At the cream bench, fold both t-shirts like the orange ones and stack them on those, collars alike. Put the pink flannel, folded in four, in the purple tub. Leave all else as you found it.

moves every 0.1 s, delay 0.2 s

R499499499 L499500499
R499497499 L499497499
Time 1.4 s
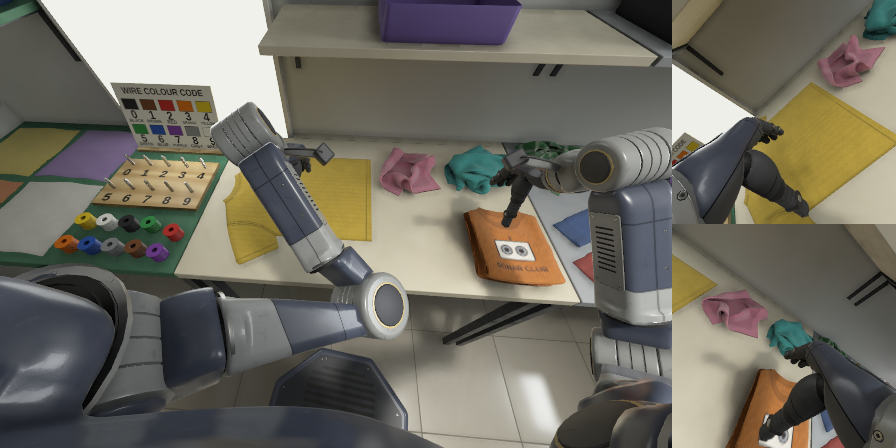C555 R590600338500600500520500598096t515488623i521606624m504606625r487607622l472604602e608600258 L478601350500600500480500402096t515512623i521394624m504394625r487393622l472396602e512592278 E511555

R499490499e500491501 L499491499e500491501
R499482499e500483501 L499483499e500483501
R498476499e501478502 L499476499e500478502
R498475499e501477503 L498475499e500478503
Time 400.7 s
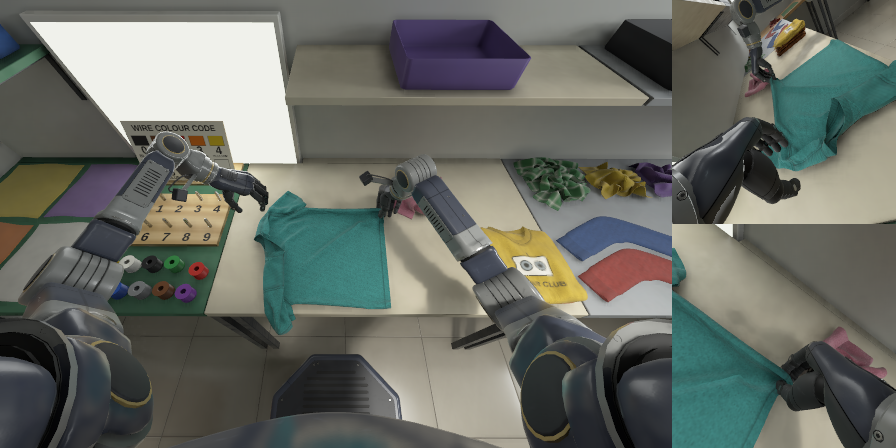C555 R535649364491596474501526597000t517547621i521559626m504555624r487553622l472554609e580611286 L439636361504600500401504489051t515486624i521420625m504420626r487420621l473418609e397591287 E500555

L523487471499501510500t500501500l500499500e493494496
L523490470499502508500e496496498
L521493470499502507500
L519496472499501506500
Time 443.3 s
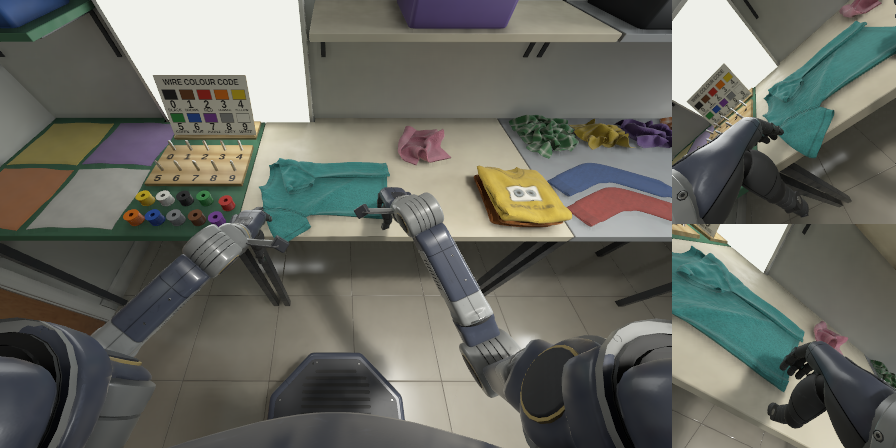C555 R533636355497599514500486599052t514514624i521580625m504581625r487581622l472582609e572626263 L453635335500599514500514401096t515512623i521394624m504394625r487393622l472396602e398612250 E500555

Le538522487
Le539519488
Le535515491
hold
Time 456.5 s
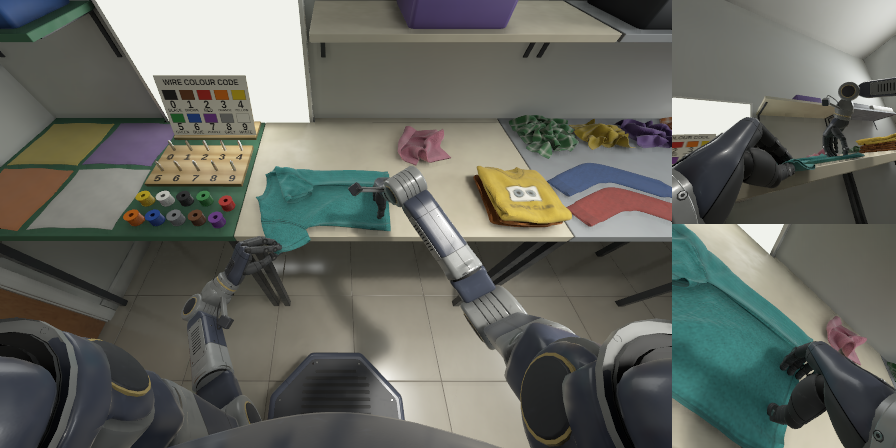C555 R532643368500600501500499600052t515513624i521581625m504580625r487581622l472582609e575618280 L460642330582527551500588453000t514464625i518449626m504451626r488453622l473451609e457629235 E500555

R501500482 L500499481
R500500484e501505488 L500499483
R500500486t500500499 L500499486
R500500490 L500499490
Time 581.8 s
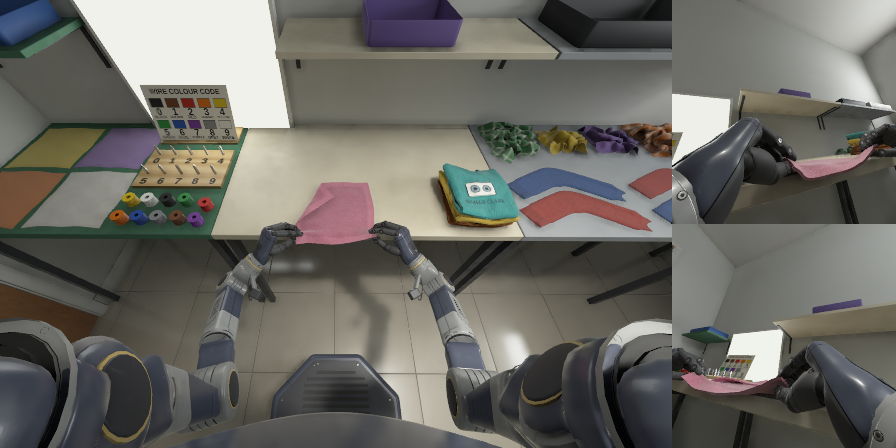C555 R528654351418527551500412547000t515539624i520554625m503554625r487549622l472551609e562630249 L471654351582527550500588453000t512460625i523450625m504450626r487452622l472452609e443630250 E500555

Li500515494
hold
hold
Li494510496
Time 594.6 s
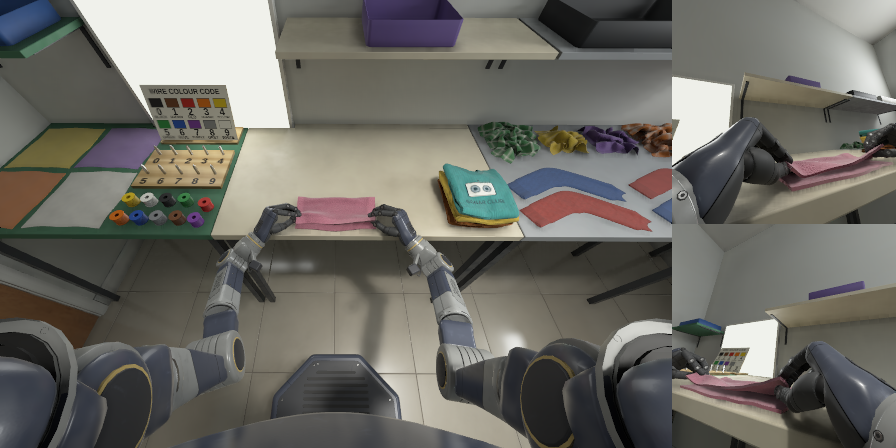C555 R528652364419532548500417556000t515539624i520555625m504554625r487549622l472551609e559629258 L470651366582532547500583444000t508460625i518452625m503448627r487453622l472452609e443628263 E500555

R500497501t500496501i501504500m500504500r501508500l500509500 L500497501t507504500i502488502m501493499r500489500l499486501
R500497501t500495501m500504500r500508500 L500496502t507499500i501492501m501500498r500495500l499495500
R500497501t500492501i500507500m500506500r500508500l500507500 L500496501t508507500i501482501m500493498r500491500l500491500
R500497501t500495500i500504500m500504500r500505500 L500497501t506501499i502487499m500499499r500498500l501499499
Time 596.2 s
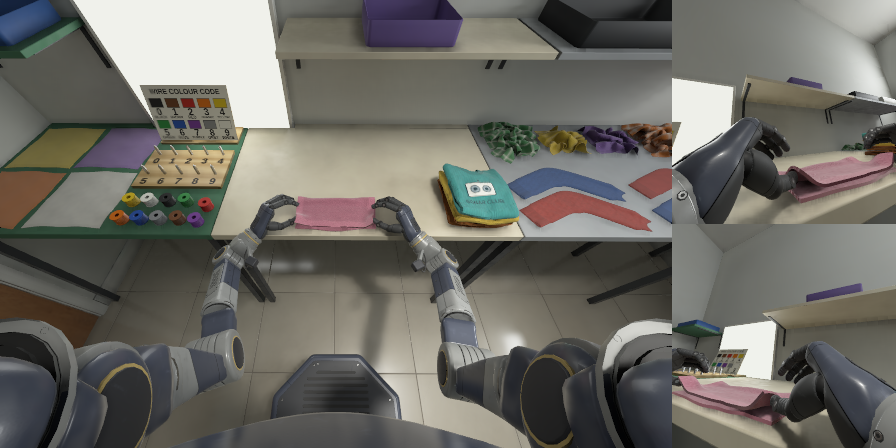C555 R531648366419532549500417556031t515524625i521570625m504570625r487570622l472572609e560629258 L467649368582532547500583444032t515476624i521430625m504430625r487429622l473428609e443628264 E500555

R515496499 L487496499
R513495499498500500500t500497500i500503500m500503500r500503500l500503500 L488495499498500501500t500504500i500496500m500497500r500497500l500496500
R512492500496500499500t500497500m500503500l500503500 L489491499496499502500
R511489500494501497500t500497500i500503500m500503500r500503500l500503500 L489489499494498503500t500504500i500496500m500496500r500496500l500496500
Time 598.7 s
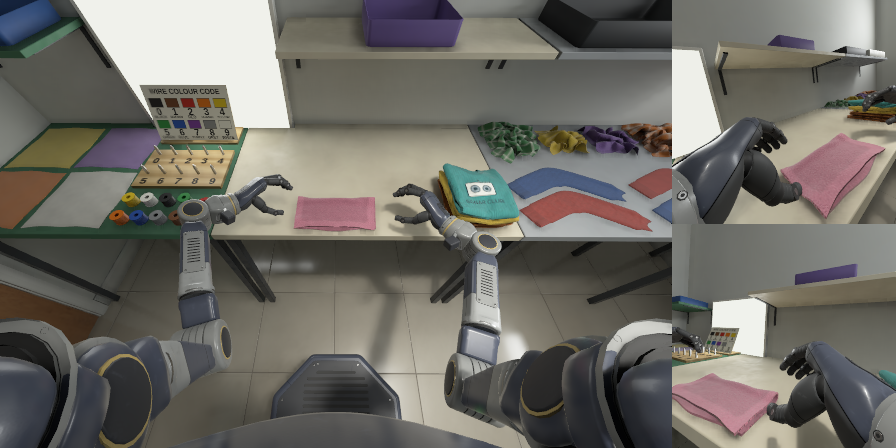C555 R546637363425554539495436577053t515513625i521580625m504581626r487581622l472583609e562630252 L462636370569571517467552421063t515492624i521414625m504414625r487414622l473411609e436626269 E500555

R501500493 L517498503498511511500t500504500i500496500m500496500r500496500l499496499
R501500494t500499500i500501500 L517498503499512511500l499495498
R500501494499500501500 L517498502500512510500t500504500i500497500m500497500r501496500l499494498
R500501494 L517498502500512510500i500497500m500498500
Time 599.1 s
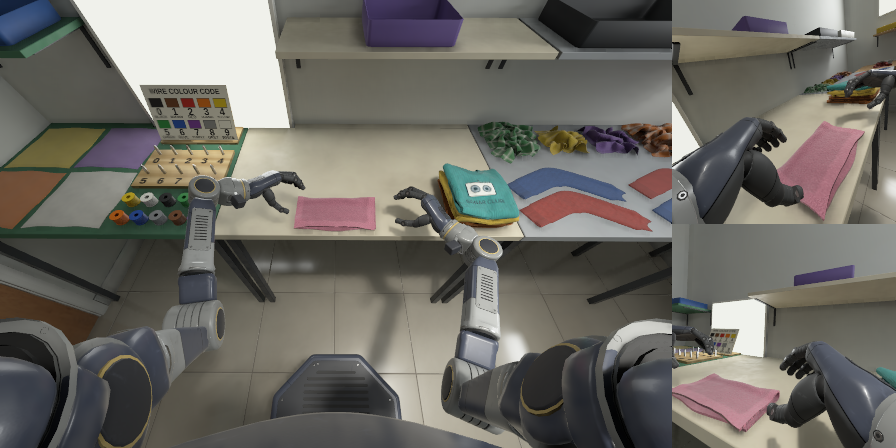C555 R546637361425553539496436577053t515513625i521580625m504581626r487582622l472583609e560630250 L469636371557582503446540426071t515496624i521411625m504410625r487410622l473412609e433621278 E500555

R500500494500500501500 L517498501501512511500t500504500i500496500m500496500r500497500l499494498
R500500494500499501500m500501500l501501500 L518499501502513511500
R500501494 L519500501502513511500t500504500i500496500m500496500r500496500l500496498
R500501495499500501500 L520501500503513512500
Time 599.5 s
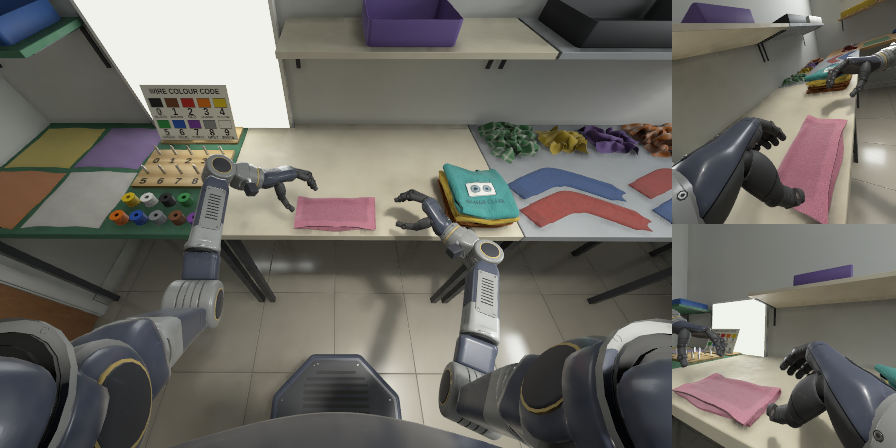C555 R546638359424552539497437578054t515512625i521581625m504581626r487582622l472583609e559630249 L476636372543590493428530438078t515500624i521406625m504407625r488406622l472406607e432616287 E500555

R500501495 L521502500504514512500t500504500i500496500m500496500r500495500l500496498
R500500495500500501500t500499500i500501500r500501500 L521503500505514511500
R500500495500500501500 L520504500505514510500t500504500i499496500m500496500r500496500l499495497
R500501495500500501500l500501500 L519506499505514510500m500497500
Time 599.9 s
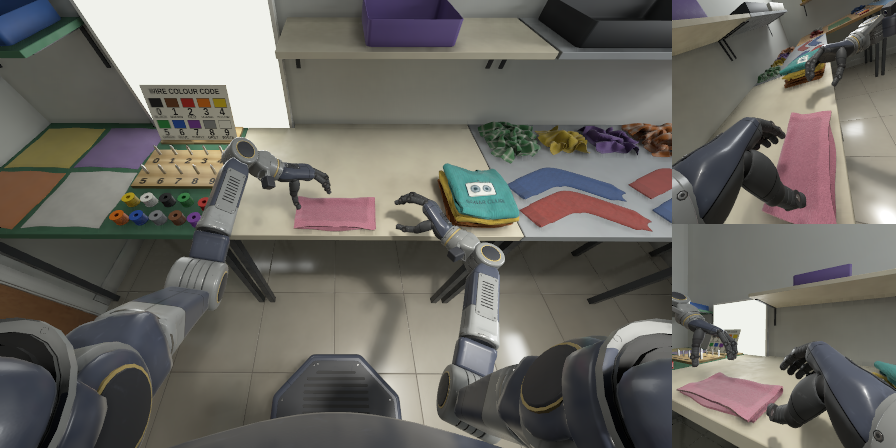C555 R546638357423551538497438578054t515512625i521581625m504582625r487582622l473584609e558630247 L484637373525596490412518456087t515504624i522402625m504403625r488402622l473404606e434609295 E500555

R500501495499499501500 L518507499506513509500t500503500i500497500m500496500r500497500l499495498
R500501494499499501500m500501500r500501500 L517507499506513507500t500502500i500498500m500496500r500497500l499495497
R500502493500500501500 L515508499505513506500t500502500r500497500
R499502493500500502500t500499500i500501500m500501500 L513509499504512505500i500499500l500498499
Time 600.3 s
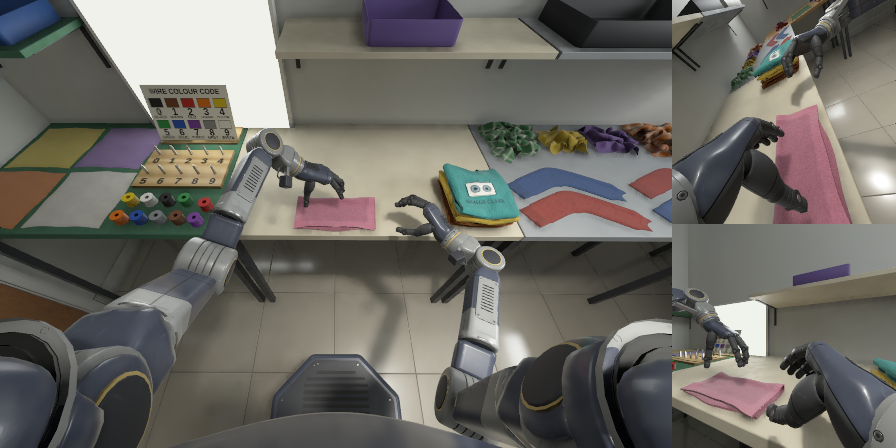C555 R546639355422550537498438579055t515512625i521582625m504582625r487582622l473585609e557630246 L492640373508600495403506476096t515509624i521397625m504398625r488398622l473401605e439604301 E500555

R499503491 L510512498502510503500l501500501
R500504489500500502500t500498500i500502500m500502500r500501500l500501500 L508513499501509501500l500500501
R500506487 L505517499501507500500
R499508485500499502500r500502500l500501500 L503519499501505499500l500499500
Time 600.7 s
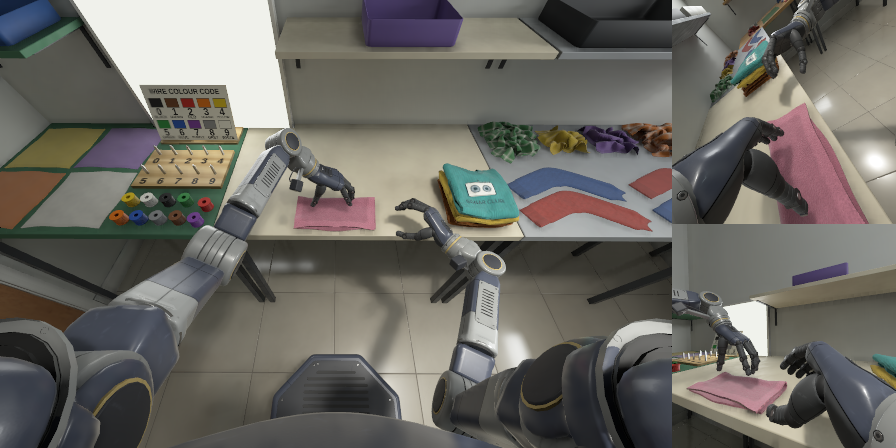C555 R546640352421549537499439579057t515511625i521583625m504583625r487583622l473585609e555631245 L497645373500600499400500494096t515511623i521396625m504395625r487395622l472397603e444601304 E500555

R499507486l500501500 L501518498500503500500
R500505490500500501500 L501513499500502500500
R500502494 L501507499
hold
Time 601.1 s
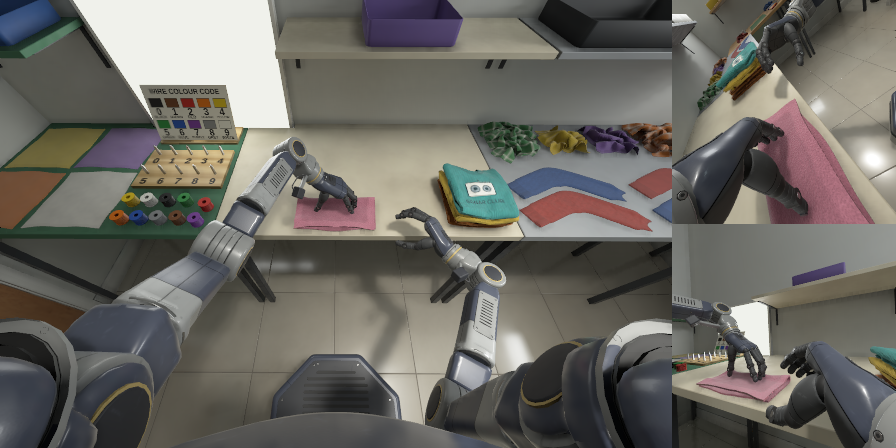C555 R546643346420547537500439579059t515510625i521584625m504584625r487585622l473587609e552631242 L499653373500600500400500503096t515511623i521397625m504395625r487395622l472397603e447599306 E500555

hold
R500500500 Lm501499500
Li500498499
L499501499500498500500
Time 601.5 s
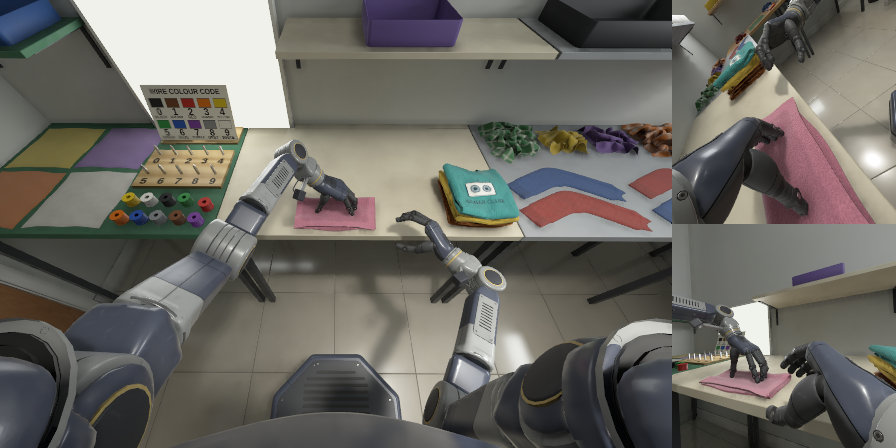C555 R546644345420546537501439579059t515510625i521584625m504584625r487585622l473587609e551631241 L499655373500600500400500504096t515511623i521397625m504396625r487395622l472397603e448599306 E500555

L499501499500496500500i500497499
L499501500500494501500
L500501501500491501500t501500500i500496499
L499501501500488500500i500497499m499499501
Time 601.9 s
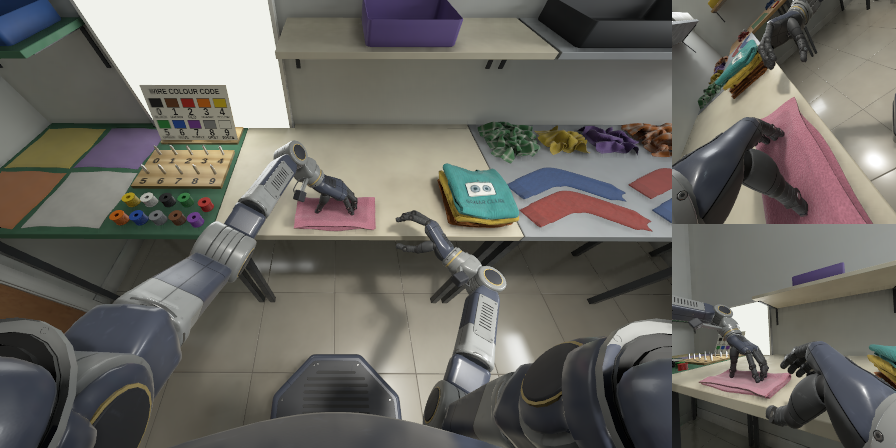C555 R546644345419546537501439579059t515510625i521584625m504584625r487585622l473587609e551631241 L499655374500600500400500500096t514511623i521397625m505395625r487395622l472397603e447600306 E500555

L499501501500487500500
L499500501500486500500
L499501501500486501500t501500499i500501500m498500500
L499501501500486501500t501501499i500502501e494507493
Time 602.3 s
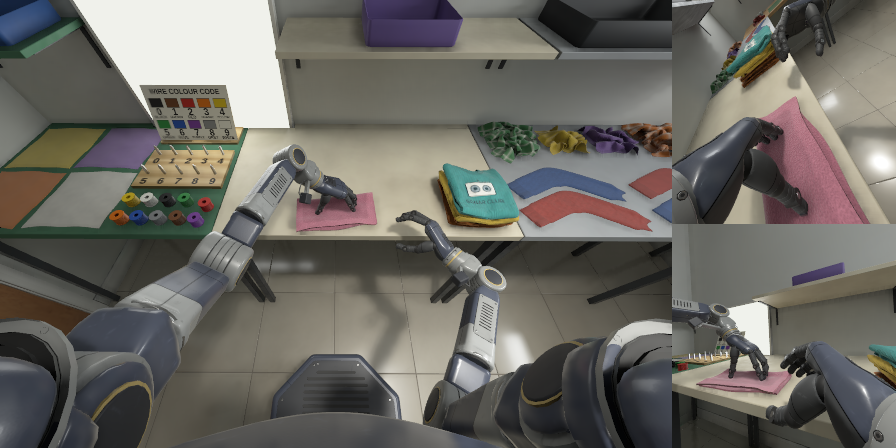C555 R546644345419546537501439579059t515510625i521584625m504584625r487585622l473587609e551631241 L499655375500600500401501483096t515511623i521393624m505394626r487395622l472397603e446603303 E500555

L499501500500486500500t501502499
L499501500500486500500t501503499i500502501m499501500
L499500501500486500500
L499501501499486500500
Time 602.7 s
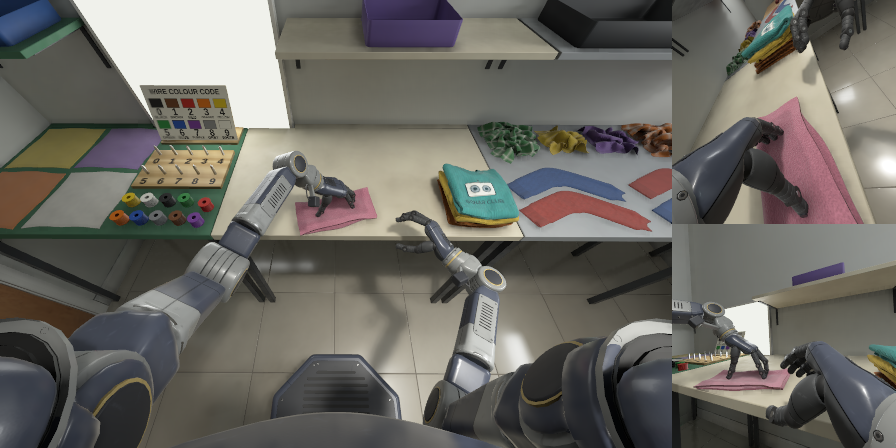C555 R546644345419546537501439579059t515510625i521584625m504584625r487585622l473587609e551631241 L499655375500600501407501464096t515512622i521394624m504394626r487395622l472397603e443607299 E500555

L499501501499486500500
L500500500500486501500
L500500500500486501500
L499501500500486500500t500499501
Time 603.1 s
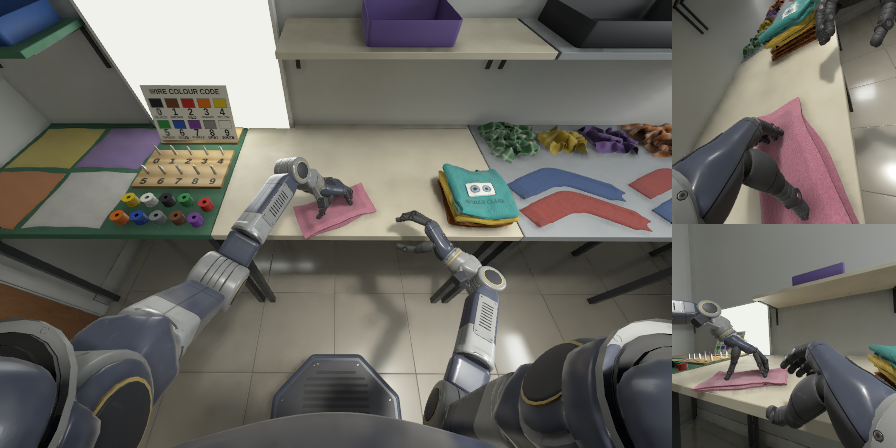C555 R546644345419546537501439579059t515510625i521584625m504584625r487585622l473587609e551631241 L499655376501600500416501446096t515514621i521396625m504395625r487395622l472397603e443611296 E500555

L499501500500486500500t500497502m499501500
L499501500500486501500
L500500500500486501500t500497501
L500500500500486500500
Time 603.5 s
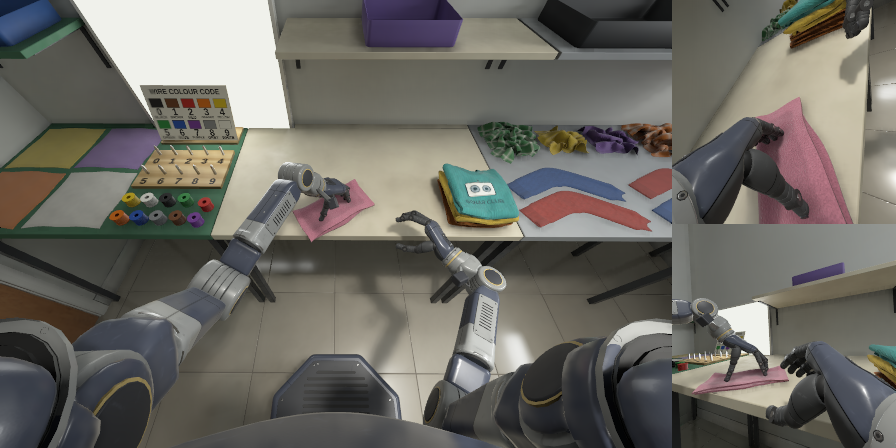C555 R546644345419546537501439579059t515510625i521584625m504584625r487585622l473587609e551631241 L499655377500600500429501430096t515512623i521396625m504395625r487395622l472397603e443613292 E500555

L500501500500486500500
L500501500499486500500
L500500500499486500500m499500500
L499501500500487500500
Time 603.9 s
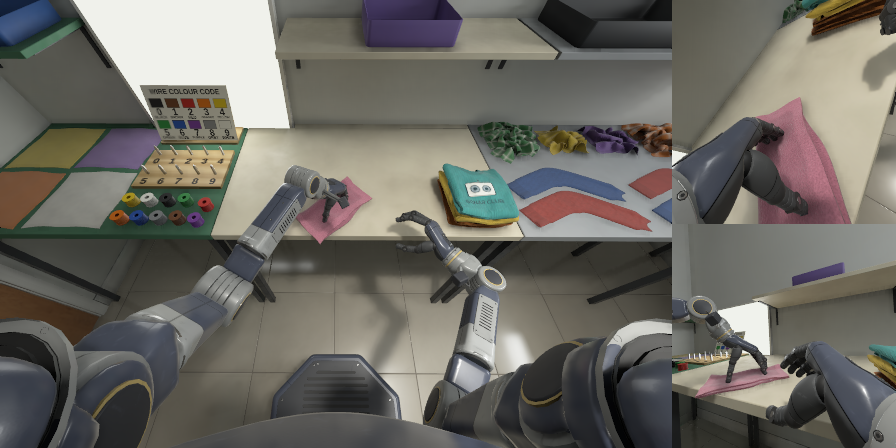C555 R546644345419546537501439579059t515510625i521584625m504584625r487585622l473587609e551631241 L500655377500600501445501416096t514511623i521396625m504395625r487395622l472397603e444615290 E500555

L499501500500487501500
L500500499500486500500
L500500499500486500500t501499501
L499501499499486500500i500499500
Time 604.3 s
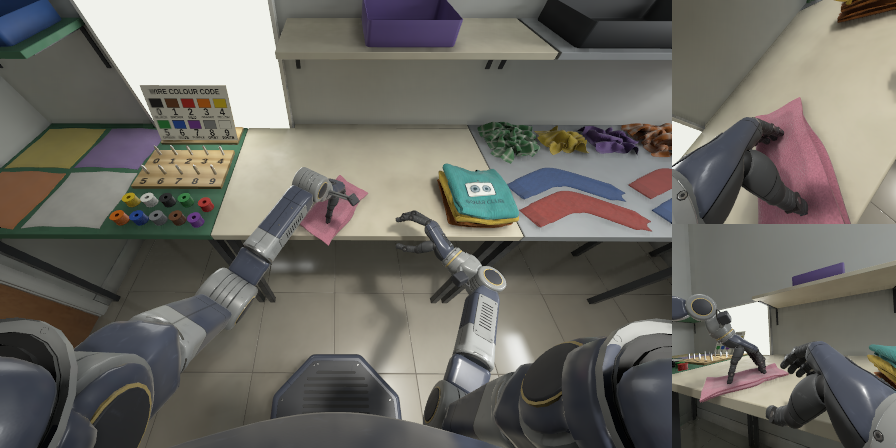C555 R546644345419546537501439579059t515510625i521584625m504584625r487585622l473587609e551631241 L500655378500600501462500407096t514511623i521396625m504395625r487395622l472397603e446616289 E500555

L499501500499486500500t502499500
L499501500500486500500m500501500
L500501499500487501500
L499501499500488501500i501499500
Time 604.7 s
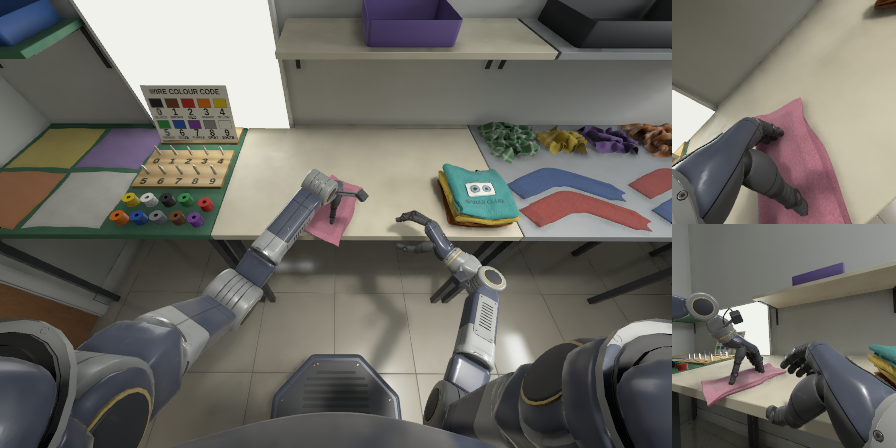C555 R546644345419546537501439579059t515510625i521584625m504584625r487585622l473587609e551631241 L500655378500600500482500402096t515511623i521396625m504395625r487395622l472397603e449616289 E500555

L499500499499489500500
L499500499499492500500i501499500
L499501499500495500500i500499500
L499501499500497500500
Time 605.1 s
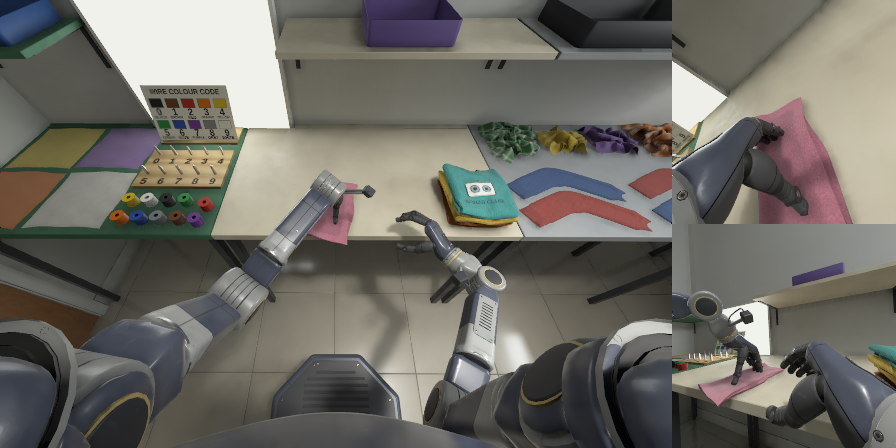C555 R546644345419546537501439579059t515510625i521584625m504584625r487585622l473587609e551631241 L500655378500600500499500400096t516510623i521396625m504395625r487395622l472397603e452616289 E500555

hold
Lm499501501
hold
Lt500500499
L499500498500497500500t500502499
L499501497500495500500t500503498
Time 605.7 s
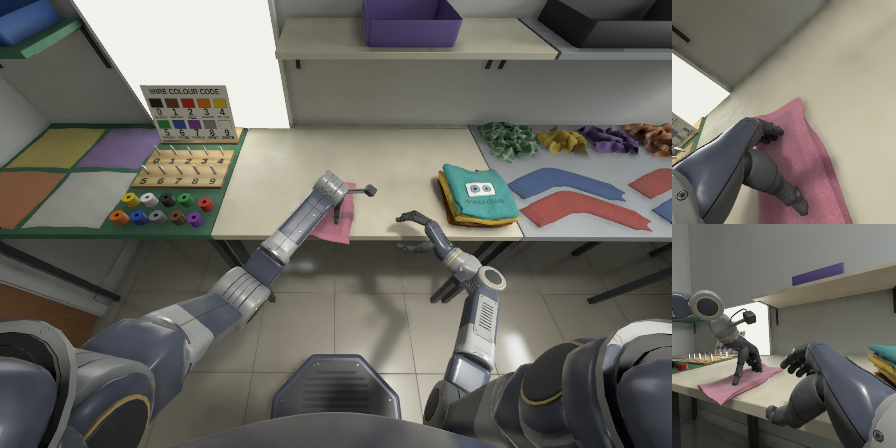C555 R546644345419546537501439579059t515510625i521584625m504584625r487585622l473587609e551631241 L500655378500600501503501400096t515510623i521395624m504395625r487395622l472397603e452616289 E500555

L499501497499494500500t500504498i500501500
L499501497499494500500
L500501496500494500500
L499501496500493500500t500498502i499501500
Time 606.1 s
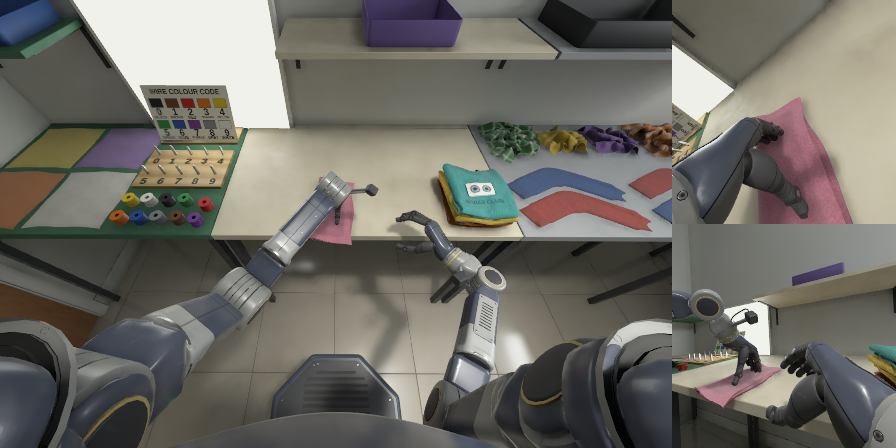C555 R546644345419546537501439579059t515510625i521584625m504584625r487585622l473587609e551631241 L500655377500600501508501400096t515513621i521395624m504395626r487395622l472397603e453616289 E500555

L499500496499493500500t500497503
L499500497499494500500t500496502
Lm500501500
Lt501498501i500502501
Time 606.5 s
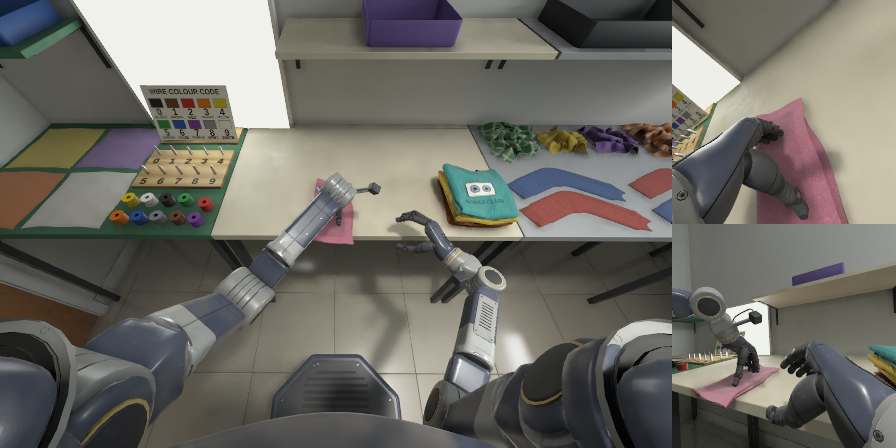C555 R546644345419546537501439579059t515510625i521584625m504584625r487585622l473587609e551631241 L500655376499600501518501402096t515513622i521396624m504395626r487395622l472397603e455616289 E500555

Lt501498501i500503501
Li500505501
Li500505501
Lt501499500i501505501
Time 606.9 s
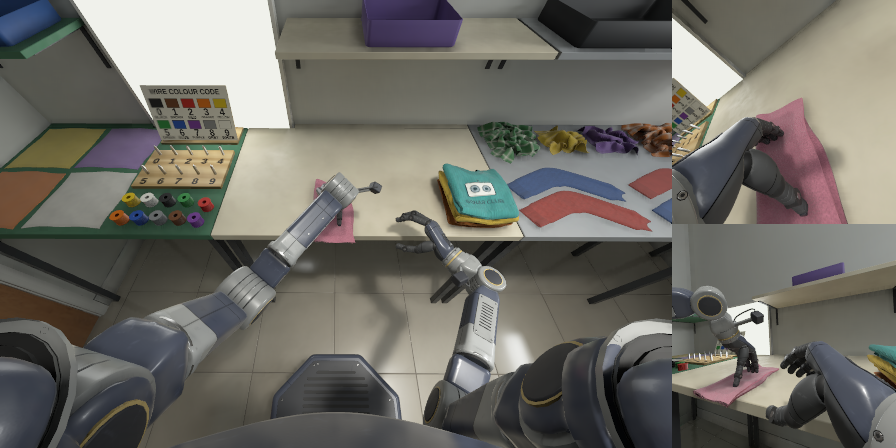C555 R546644345419546537501439579059t515510625i521584625m504584625r487585622l473587609e551631241 L500655376499600501521501402096t515511623i520397625m504395625r487395622l472397603e455615289 E500555

Li501505501
Li500505501
Lt501497501i500507502m500503500r500502500l500501501
R499500499 L500497499500500499500r500501500
R498500499 L499491498t501495501i500509502m500505500r500503500l500502501
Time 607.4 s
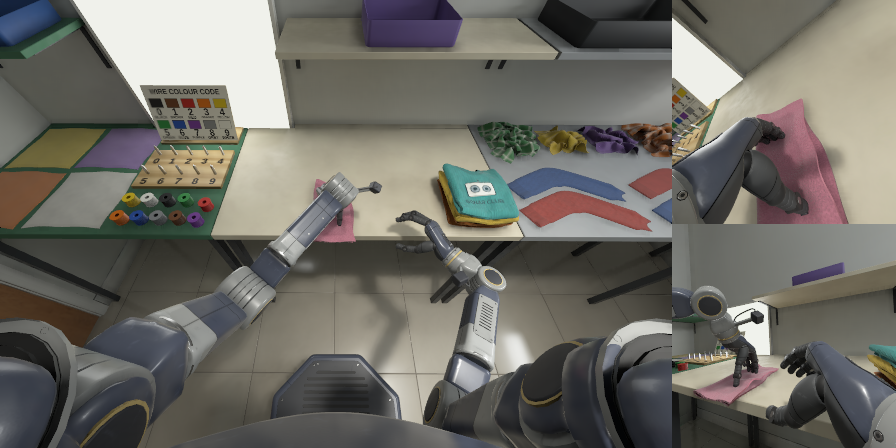C555 R546644345419546537501439579059t515510625i521584625m504584625r487585622l473587609e551631241 L500655376499600501521501402096t515511623i521402626m504395625r487395622l472397603e455615289 E500555

R497500499 L498485498500500498500t500496501i500506502e495498503
R496500499 L497481498500501497500t499497500i500500501r500501500l500502501
R495501498 L494482496501502495500t499494501i500494499m500501500r500507500l499504502
R494501498 L490488492502502493500t499499500i500490497m500501500r500503500l499502501
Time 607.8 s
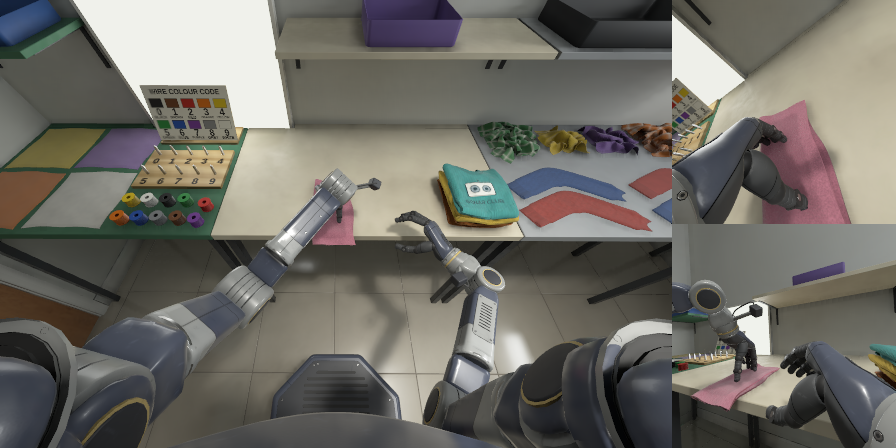C555 R545645345419546537501439579059t515510625i521584625m504584625r487585622l473587609e551631241 L499650376502600501521500402086t516506624i521410628m504400625r488398622l473401605e454615289 E500555

R494501498501500500500 L486493488503503490500t500498500i500493497m500504500r500504500
R495501499502500500500 L482495485505503488500t500498500i500496498m500505500r500504500l500501500
R495502499 L478495482506504486500t500496500i500502498m500505500
R494502498502500500500 L476496479506505485500i500493498m500501500r500502500l500499500
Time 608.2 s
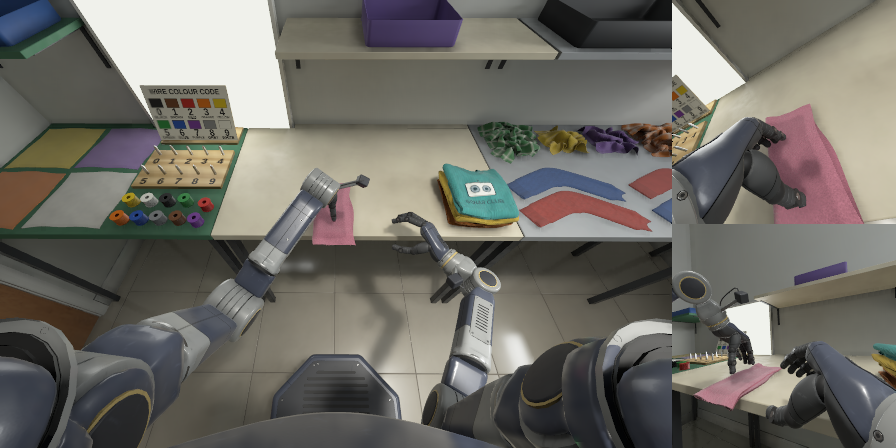C555 R543645345419546537501438578059t515510625i521584625m504584625r487585622l473587609e550631240 L495646372514599504517502401084t515503625i521405627m504403625r488403622l472405607e449619284 E500555

R494502498502500500500 L474497477507505484500t500501500i500492498m500501500l499500500
R494502499502500500500 L474498477507505483500t500497500i500501499m500505500r500504500l499501501
R494502499502500500500 L476499478507506484500i500511500
R495502499502500500500 L479500480508506486500m500505500r500504500l500503501
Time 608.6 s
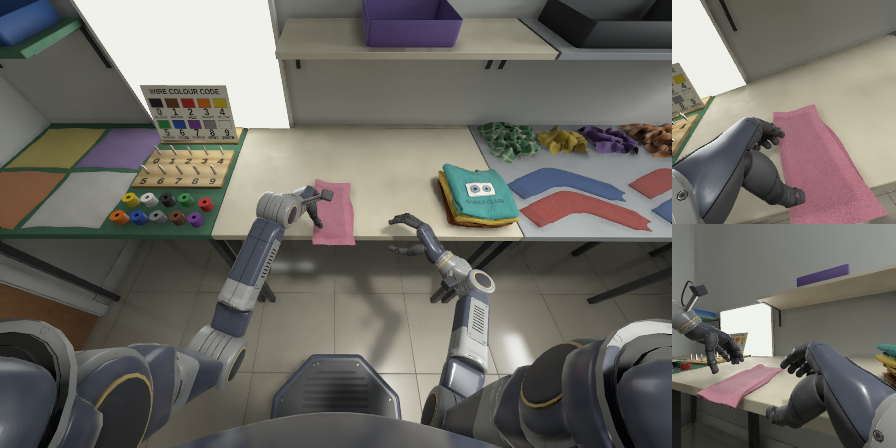C555 R541646345419545538501436577059t515510625i521584625m504584625r487585622l473587609e549630239 L485644363537592512511508401083t515500625i521399626m504406625r488406622l473407608e443628266 E500555

R495502499503500500500 L482501482508505487500t500497499i500502499m500503500r500503500
R494502499503500500500 L485501484508505488500t500497500i500503500m500503500r500504500l500501500
R493503499503500500500 L487503485508505489500t500497500i500504500r500503500
R493503499503500500500 L487505485510506489500t500494500m500502500r500502500
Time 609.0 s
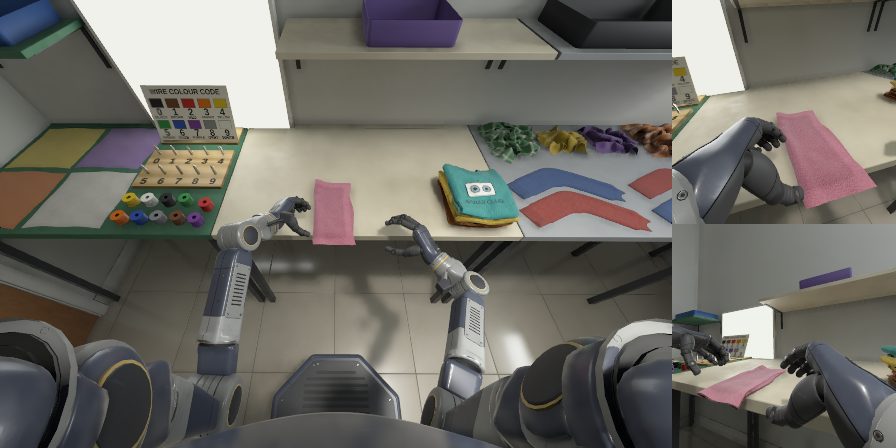C555 R538647345419543540501433574059t515510625i521584625m504584625r487585622l473587609e549630239 L477644356557580518506518402070t515496624i521410625m504412625r488411622l473412610e445631248 E500555

R493503499503500500500 L488507485511506489500t499500500i501500500l499497499
R493504499503499500500 L489508486512506490500t500498500i500501500r500502500l499498499
R493504499504499501500 L490508487513506491500t500493500i500505500m500503500
R493504499504500501500 L492509489514506492500t500499500i500502500m500501500
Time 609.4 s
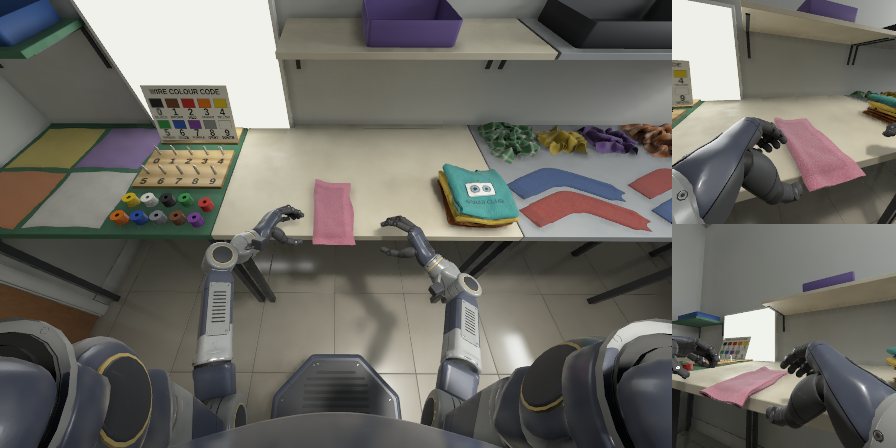C555 R535649345419542542501430571059t515510625i521584625m504584625r487585622l473587609e549630238 L472646350571567524502532405064t515492625i521413626m504414625r488413622l474415610e449630238 E500555

R493505499504500500500 L493509491515505493500
R493505499505500500500 L495508493515504495500t500503500
R493505500505499500500 L497507495515503497500
R493505501505499500500 L500507498514502498500
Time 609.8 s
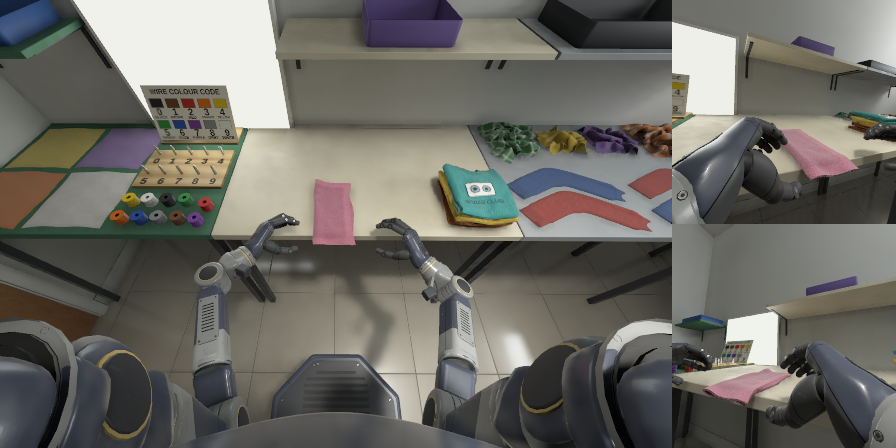C555 R532651345419538544501425567059t515510625i521584625m504584625r487585622l473587609e549630239 L469649346579552531500551414060t515490625i521416626m504415625r488415622l474416611e451630236 E500555

R492505502506500500500 L502508501514501499500
R492505504507500500500 L503508503515501500500
R492506506507500500500 L505508504516501500500
R492507508507500500500 L507509506516501499500
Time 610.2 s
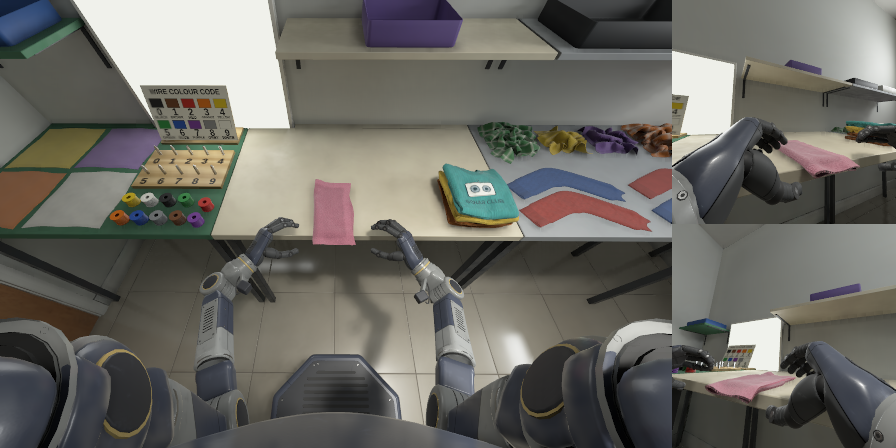C555 R529653346418534546500420560059t515510625i521584625m504584625r487585622l473587609e551631241 L469653346582542539500569427061t515491625i521415626m504415625r488415622l474416611e450630239 E500555

R493506508507500500500 L507508507514500500500
R494505508506500500500 L507507508513500500500
R495504506505500500500 L506505506510500500500
R496503504504500500500 L505503505507500500500
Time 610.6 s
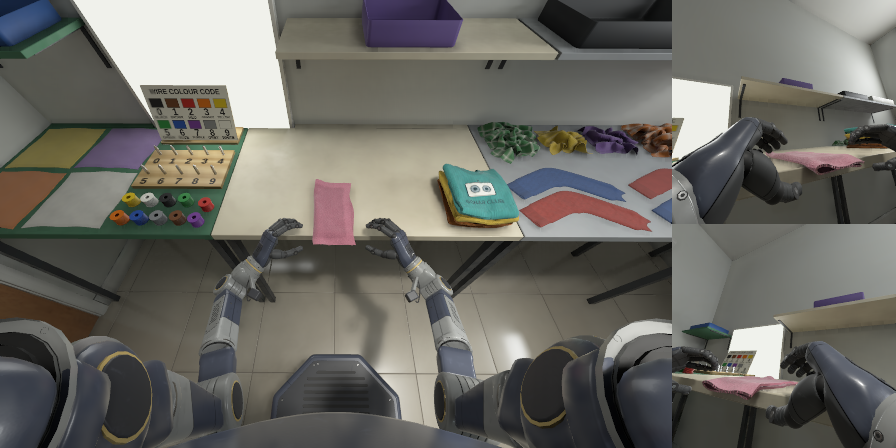C555 R526656349418529550500414551060t515510625i521584625m504584625r487585622l473587609e556631246 L472656349582532547500583445061t515491625i521415626m504415625r488415622l474416611e446631246 E500555

L503501503505500500500
hold
R500499499
hold
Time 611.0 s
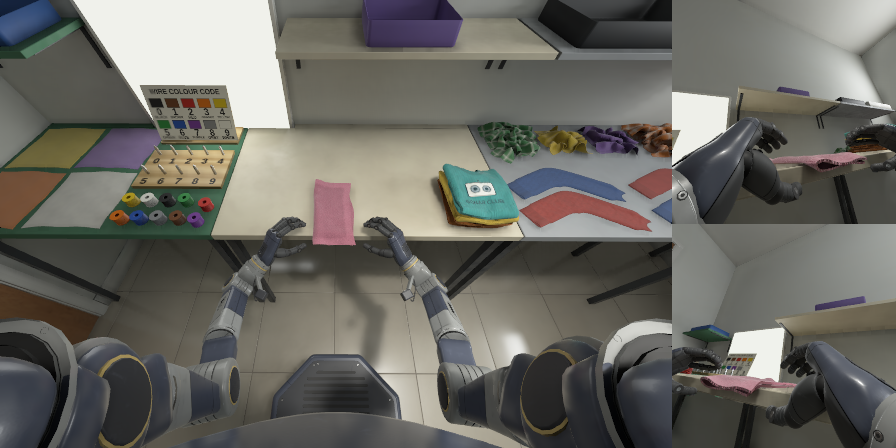C555 R524657351418527551500412547060t515510625i521584625m504584625r487585622l473587609e559630250 L474657351582527550500588453061t515491625i521415626m504415625r488415622l474416611e443630252 E500555

L500500499
R498499500 L501500499
R496499500 L504499500
R493499501 L507499501
R491499501 L508499501
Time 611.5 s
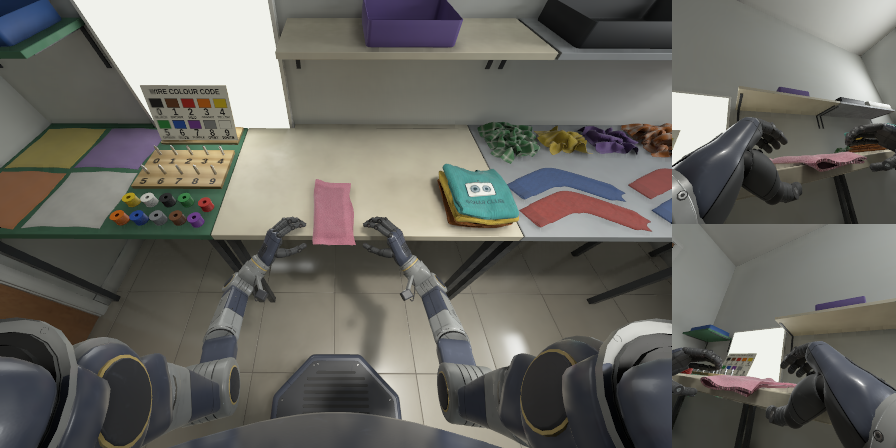C555 R524657351418527551500412547060t515510625i521584625m504584625r487585622l473587609e559630251 L474657351582527550500588453061t515491625i521415626m504415625r488415622l474416611e443630252 E500555

R489499502 L510499502
R486498502 L512499502
R484498502 L514498502
R483498501 L515498502
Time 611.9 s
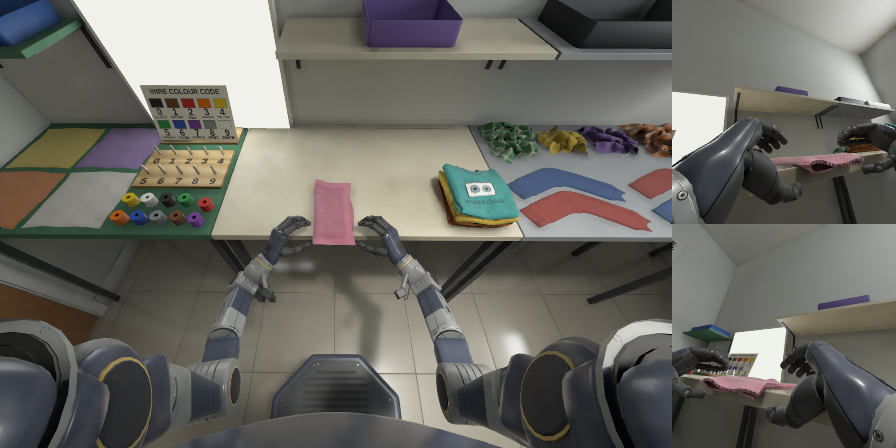C555 R519657352418527551500412547060t515510625i521584625m504584625r487585622l473587609e558630251 L478657353582527550500588453061t515491625i521415626m504415625r488415622l474416611e443630253 E500555

R484499501 L515498501
R485499501t500501500i500499500m500499500r500499500l500499500 L514498501t500499500i500501500m500501500r500501500l499494498
R489495500 L509495500t500497500l499498499
R495490499i500498500m500498500r500498500 L504491499t500499500i500500499l499499499
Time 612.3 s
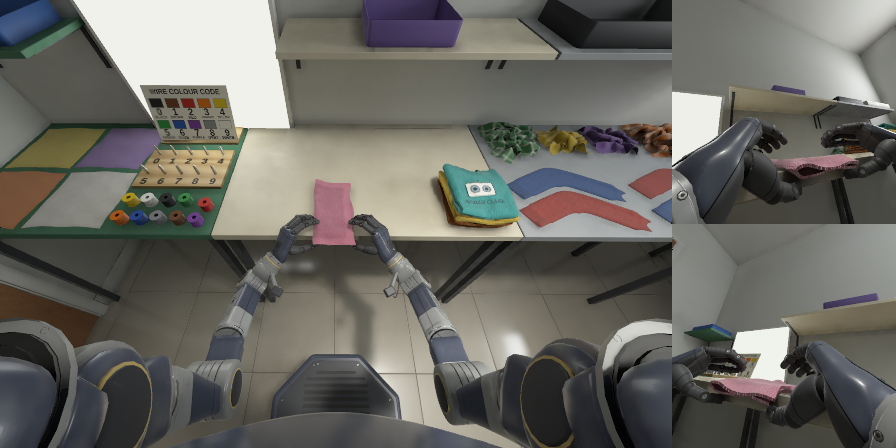C555 R512657353418527551500412547059t515510625i521584625m504584625r487585622l473587609e558630251 L484656354582527550500588453061t515491625i521415626m504415625r488415622l474416611e444630253 E500555

R500488498t500503500m500499500r500494500l500494500 L501488498t500498500i500501500r500504500l499501499
R501488498t500501500r500498500l500496500 L500488498t500491500i500505500m500503500r500506500l499502498
R500490498t500504500i500495500m500495500r500495500l500497500 L500490498t500496500m500505500r500504500l499496498
R500492498t500504500r500495500l500497500 L499492498t500496500i500505500m500505500r500505500l499502498
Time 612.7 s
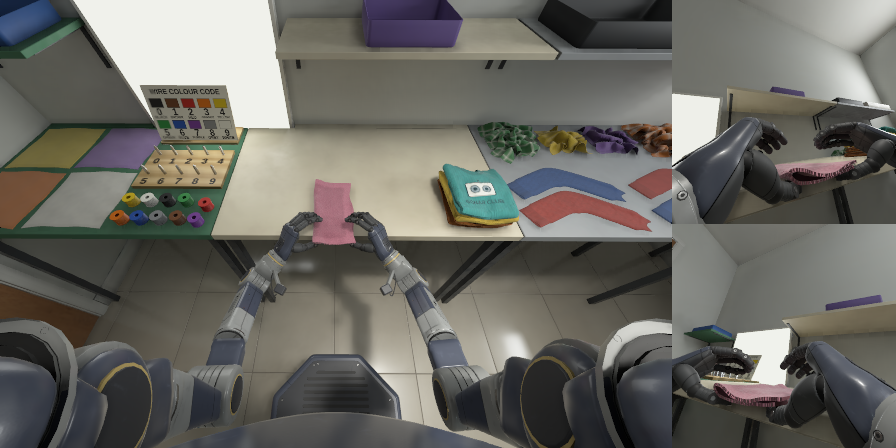C555 R510653353418527551500412547056t515511625i521582625m504583625r487581622l473583610e557630250 L486653353582527550500588453058t515489625i521416625m504416625r488418622l474419611e445630251 E500555

Rt500504500i500495500m500495500 Lt500496500i500505500m500505500r500505500l499501499
R500501498501500500500t500506500i500495500m500495500r500495500l500495500 L500501498i500505500m500505500r500505500l500505500
R500503497t500504500i500495500m500495500r500495500 L501503498t500496500i500505500m500505500r500505500l500504500
R500503497t500505500i500495500m500495500r500495500l500495500 L500503498t500496500i500505500m500506500r500505500l500506500
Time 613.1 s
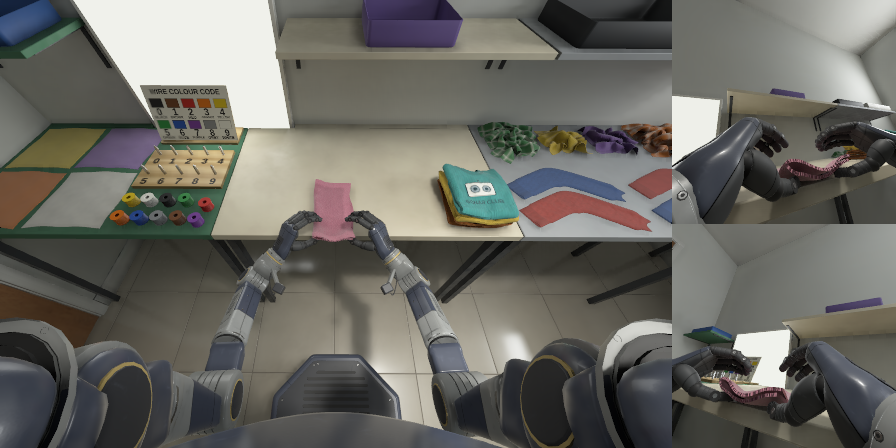C555 R510650353418527551500412547047t515515625i521577625m504578626r487576622l473579610e556631247 L486650353582527550500588453044t515482625i521423625m504423625r488424622l472420609e445631249 E500555

R500503498t500505500i500495500m500494500r500495500 L500502497t500496500i500505500m500505500r500505500
R500502498t500506500i500495500m500495500r500495500l500495500 L500502497t500495500i500505500m500505500r500505500l500506500
R500502497i500495500m500494500r500495500 L500502498t500495500i500505500m500505500r500506500l500505500
R500502497t500506500i500495500m500494500r500495500l500494500 L500502498t500495500i500505500m500505500r500506500l500505500
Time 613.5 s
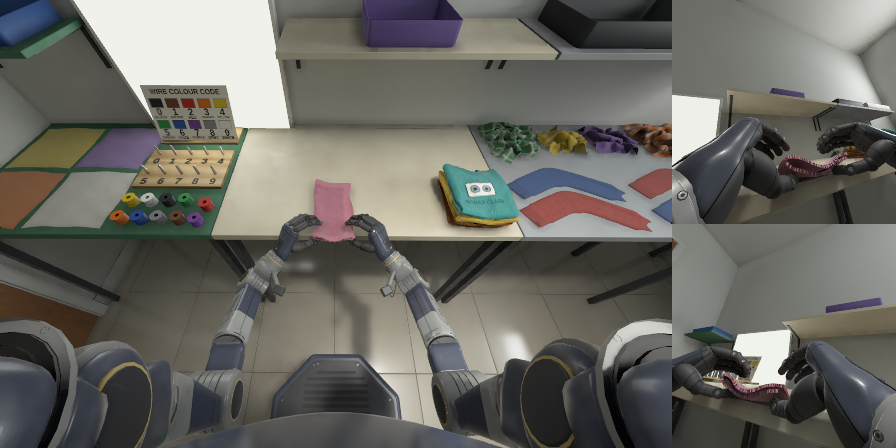C555 R510652352418527551500412547034t515521625i521570625m504570626r487570622l473574610e556631248 L486652352582527550500588453033t515478625i521430625m504429625r488430622l473426609e445631249 E500555

R500502498t500505500i500495500m500494500r500495500 L500502498t500495500i500505500m500505500r500505500l500505500
R500502498t500505500i500494500m500494500r500495500l500495500 L500502498t500494500i500505500m500505500r500505500l500505500
R500502498t499505500i500494500m500495500r500495500l500494500 L500502498t500494500i500506500m500505500r500504500l500505500
R500502498t499505500i500494500m500495500r500495500l500494500 L500502498t500494500i500506500m500505500r500504500l500505500
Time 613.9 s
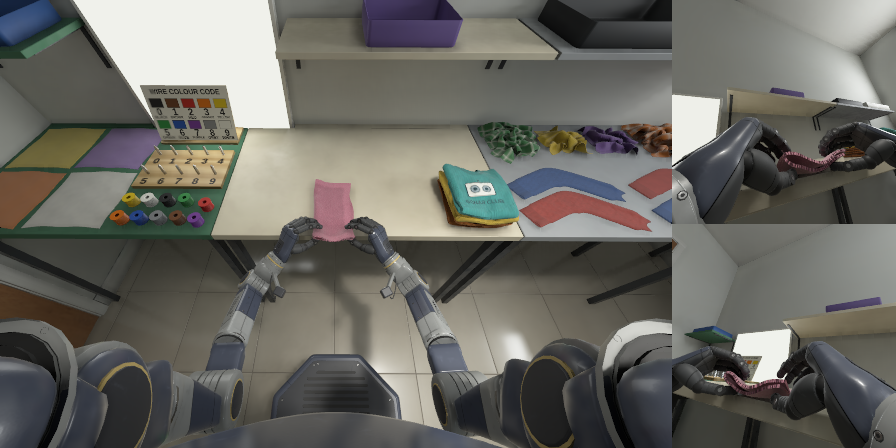C555 R510653351418527551500412547021t516528625i521564626m504563626r487563622l472567610e556631248 L486653352582527550500588453021t515472625i521436626m504435625r488437622l473433609e445631249 E500555

R500501498t500506500l500494500 L500501498t500494500m500505500r500503500l500505500
R500501498t500502499i500499499m500499499r500496500l500495500 L500501498t500491497i500504498m500502499r500505500l500507500
Rt501509498i499495499m500497499r500493500l500492500 L500501498t501484494i500509497m500505498r500506500l500507500
Rt501515495i499491497m500495498 Lt501484494i500509497m500505498l500506500
